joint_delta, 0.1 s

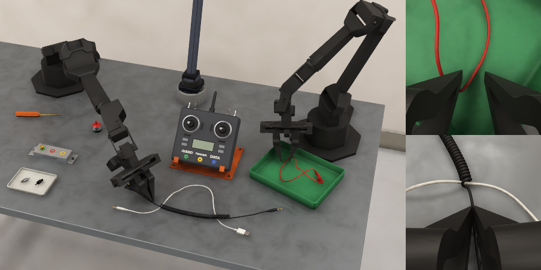R joints 49 59 42 12 46 155, 492 76 12, 25 52 -82, 92 -39 3, 1. L joints 58 -24 161 -35 44 -84, 210 383 22, 38 14 -91, 24 -97 -6, 22. Camera 1545 668 1233, -71 -29 -64, -36 93 -2

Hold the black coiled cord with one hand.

R500500500500500500499
